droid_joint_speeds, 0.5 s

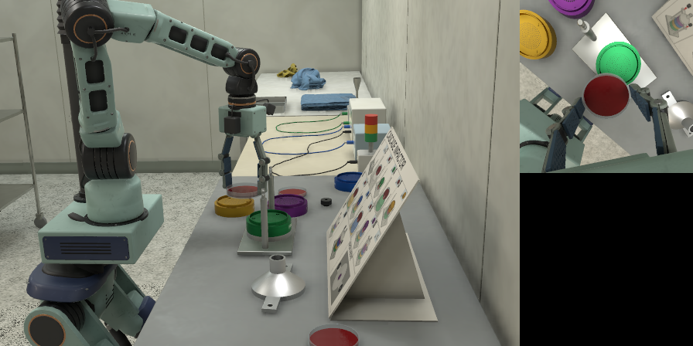R joints 86 30 110 128 -31 67 -23, 336 31 1003, -1 -1 -100, 89 -46 -1, 86. Torso joints 305. Base. Camera 532 -1381 1442, -11 95 -28, 99 10 -4

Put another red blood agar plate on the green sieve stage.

[-0.74, -0.03, -0.80, -0.10, -0.13, -0.28, 0.05, 0.43, 0.000, 0.000, 0.000, 0.000]
